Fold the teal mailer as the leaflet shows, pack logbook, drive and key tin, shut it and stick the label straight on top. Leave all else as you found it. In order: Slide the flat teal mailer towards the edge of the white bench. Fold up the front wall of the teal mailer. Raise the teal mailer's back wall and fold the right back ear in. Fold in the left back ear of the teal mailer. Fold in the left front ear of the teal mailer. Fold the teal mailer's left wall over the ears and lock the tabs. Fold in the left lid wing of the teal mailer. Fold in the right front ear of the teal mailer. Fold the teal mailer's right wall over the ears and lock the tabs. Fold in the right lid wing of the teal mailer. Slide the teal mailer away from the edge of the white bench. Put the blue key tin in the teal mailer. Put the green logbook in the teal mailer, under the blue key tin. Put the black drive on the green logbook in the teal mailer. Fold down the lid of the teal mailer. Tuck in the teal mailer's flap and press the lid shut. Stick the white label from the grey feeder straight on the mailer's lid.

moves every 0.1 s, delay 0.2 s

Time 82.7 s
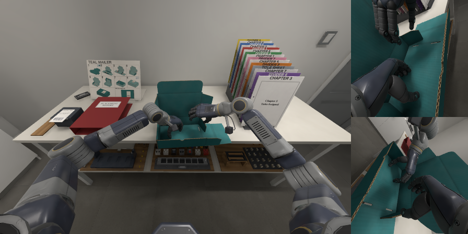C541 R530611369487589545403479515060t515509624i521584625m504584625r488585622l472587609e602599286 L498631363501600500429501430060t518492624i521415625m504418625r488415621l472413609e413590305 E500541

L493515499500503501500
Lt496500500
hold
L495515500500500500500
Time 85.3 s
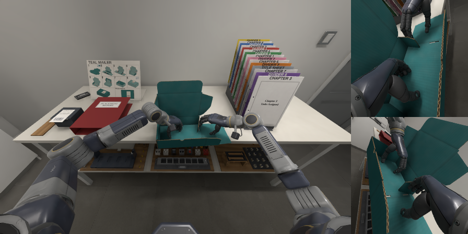C541 R541626365470592526431460560060t515509624i521584625m504584625r488585622l472587609e601614270 L498631363500600500427500432059t520491624i521416625m504417625r488415621l472413609e413590305 E500541

R466501505500516501500e487506511
R471502510500509500500e486504517
R483502508m501502500e490502512
R494501503e496501504
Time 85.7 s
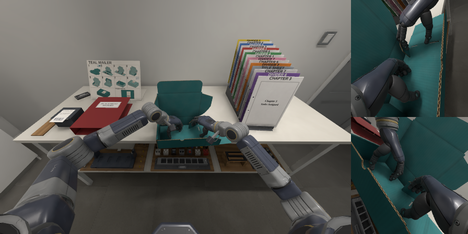C541 R526626367478591534452459577059t515509624i521584625m504583625r488585622l472587609e596617273 L498631363500600500427500432059t520491624i521416625m504417625r488415621l472413609e413590305 E500541

Rm500500501
hold
Rm500499500r499501500
R500498500
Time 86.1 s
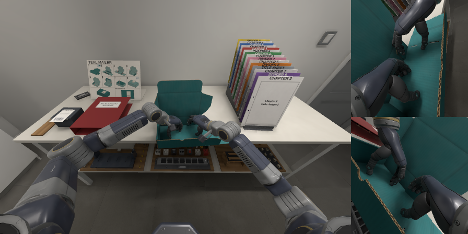C541 R525626368478591535452459578060t515509624i521584625m504585626r488584622l472587609e595617274 L498631363500600500427500432059t520491624i521416625m504417625r488415621l472413609e413590305 E500541

R502482494
R506463487e512486505
R510460481497500498500e517479507
R512468476493500495500
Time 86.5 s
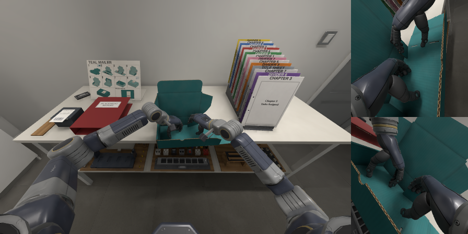C541 R526618365478591535452459578060t515509624i521584625m504584625r487585622l472587609e598614275 L498631363501600500427500432059t520491624i521416625m504417625r488415621l472413609e413590305 E500541

R516481469486499491500
R520495463480498488500r501500500
R520505464480498487500
R516511470483498489500e511481502
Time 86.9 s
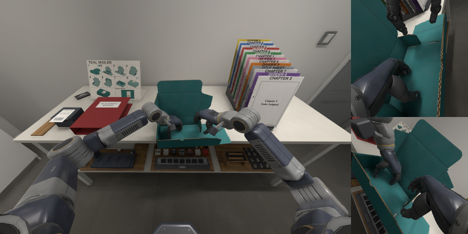C541 R534609351490598517448480583060t515509624i521584625m504584625r487585622l472587609e605603278 L498631363500600500427500432059t520491624i521416625m504417625r488415621l472413609e413590305 E500541

R509521482489499493500e506496495
R503531493e500512488
R499536498e496521484
R498535498e495521483
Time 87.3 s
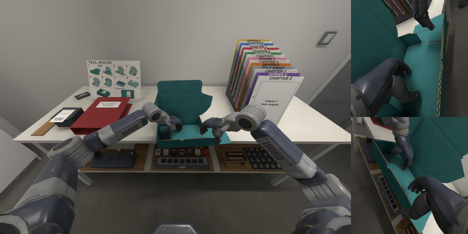C541 R539618341500600500445500584060t515509624i521584625m504584625r488585622l472587609e608601276 L498631363500600500427500432059t520491624i521416625m504417625r488415621l472413609e413590305 E500541

R499526494e497516483
R500515489e500511485
R498506488500502500500 L495515499500502501500
R496501490500504500500 L495514499500504501500
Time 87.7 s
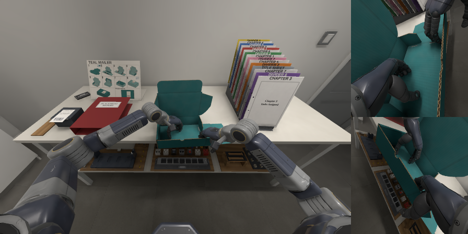C541 R539629338500600500445500584060t515509624i521584625m504584625r488585622l472587609e607609269 L498631363500600500427500432059t520491624i521416625m504417625r488415621l472413609e413590305 E500541

R494500490499505500500 L495514499500505500500
R492501489499505500500 L495514500500506500500e497504496
R494501492500503500500i501497500
R496499497
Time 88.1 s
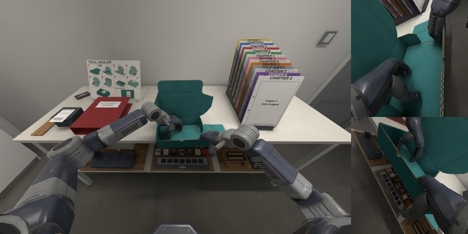C541 R538630334500600500452500588061t515509624i520587625m504584625r488585622l472587609e606611267 L498631363500600500422500437059t521492624i521417625m504419625r488415621l472413609e413590305 E500541

R498485504i501495501
R498468510 L495514501501501500500
R499456510
R499454505i500501500e506469527
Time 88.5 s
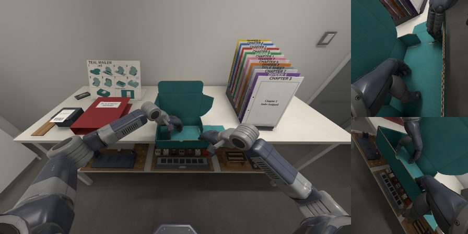C541 R537623336500600500453500588059t515509624i521583626m504584625r488585622l472587609e606607272 L498631363500600500422500438060t521493624i521417625m504419625r488415621l472413609e413590305 E500541

R499469501
R499489500
hold
hold
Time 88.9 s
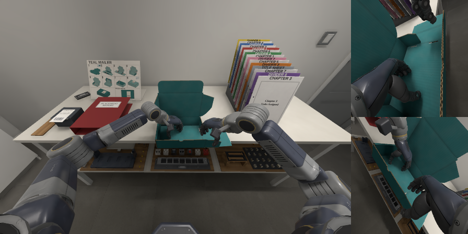C541 R537609337500600500452500588060t515509624i521584626m504584625r488585622l472587609e608598280 L498631363500600500422500438060t522493624i521417625m504419625r488415621l472413609e413590305 E500541

hold
R520502487504493503500t500497500i500503499m500504500r500503500l500503500
R539503473508486506500t500496500i500504499r500504500l501501500
R546504468509484507500i500504500l501501500
R540509471508487506500l500502500
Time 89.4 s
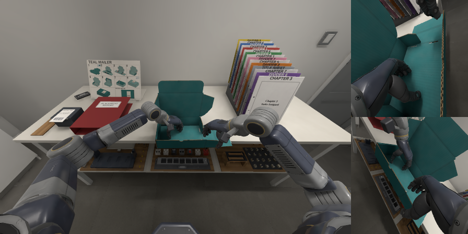C541 R546610331495600506444492582065t515507624i521586625m504587625r488588622l472589609e611605265 L498631363500600500422500438060t522493624i521417625m504419625r488415621l472413609e413590305 E500541

R522524484505496503500e480532448 L495514501500501500500
R505537498502506500500e474529467
R497531513500513499500e480519489
R496516525499517500500
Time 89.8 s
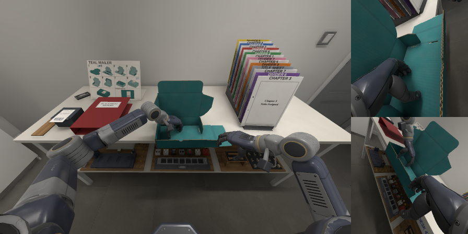C541 R556620324489598514439482577068t515506624i521589625m504588625r488589622l473589609e603620241 L498631363500600500421500438060t522493624i521417625m504419625r488415621l472413609e413590305 E500541

R493506531499521500500
R487501532499524499500
R475499528500525499500m499502500
R464499522501523500500
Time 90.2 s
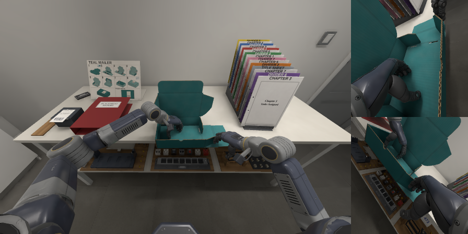C541 R553624336494599515465483592067t515506624i521589625m505587625r488589622l473589609e600622250 L498631363500600500421500438060t522493624i521417625m504419625r488415621l472413609e413590305 E500541

R458499512501516500500m500501500
R460500503t500506500i500497500m500496500r500496500l500498500
R470501499500502500500t500513500i500489500m500488500r500488500l500490500e490498521
R481502498t500513500i500489500m500488500r500488500e495498512
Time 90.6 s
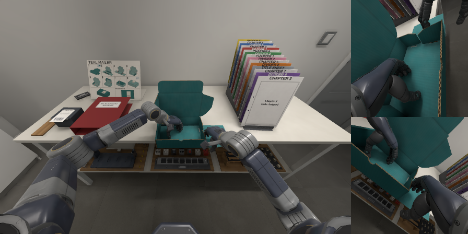C541 R537623341498598517488483598066t515507624i521587626m504588625r488588622l473588610e593622268 L498631363500600500421500438060t522493624i521417625m504419625r488415621l472413609e413590305 E500541

R490501500t500511500i500502500m500488500r500488500l499494499
R495501501t500509500m500489500r500489500l499492499
R497500502t500499500i500496500m500501500r500496500l500496500
Rt501502499i500489499m500503499
